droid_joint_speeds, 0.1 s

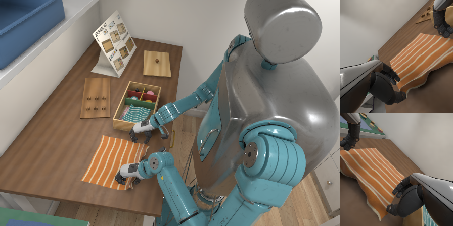R joints 11 21 -50 112 -10 -77 54, 375 -92 45, 0 0 -100, 100 2 0, 31, tips 15 24 125, 21 70 125, 4 70 125. L joints 10 24 -49 114 -10 -77 56, 371 112 44, 0 0 -100, -100 -2 0, 31, tips 15 -24 124, 21 -70 125, 4 -70 125. Torso joints 403. Base. Camera 275 517 853, -1 -72 -70, -98 -12 14

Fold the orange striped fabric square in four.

[0.09, -0.01, 0.07, 0.18, 0.12, -0.23, -0.10, 0.67, 0.000, 0.000, 0.000, 0.000, 0.000, 0.000, 0.000, 0.000, 0.000, 0.16, 0.02, 0.01, 0.17, 0.17, -0.28, -0.07, 0.67, 0.000, 0.000, 0.000, 0.000, 0.000, 0.000, 0.000, 0.000, 0.000, 0.002, 0.000, 0.000, 0.00]
